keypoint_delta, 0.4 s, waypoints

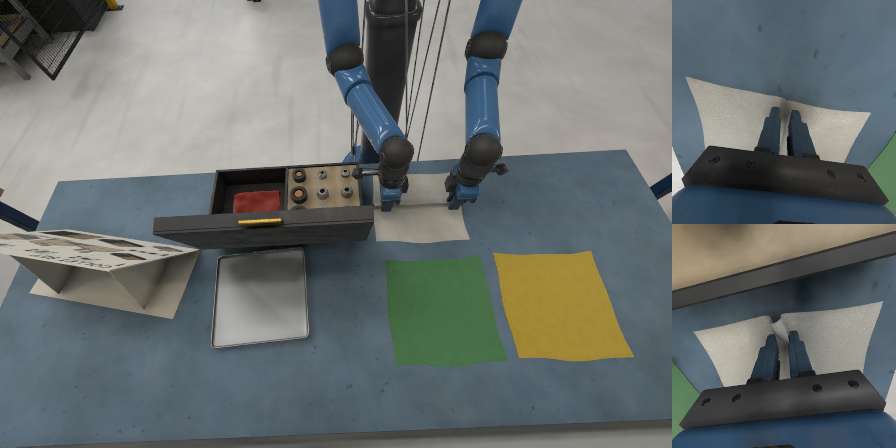R 118 774 463, 0 100 -1, -1 1 100, 18. L 314 774 464, 0 100 0, 1 0 -100, 16. Base. Camera 788, -3 89 46, 100 4 0

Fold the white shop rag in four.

R500502499500501511500500493 L501502500498501508498501492 B500500500
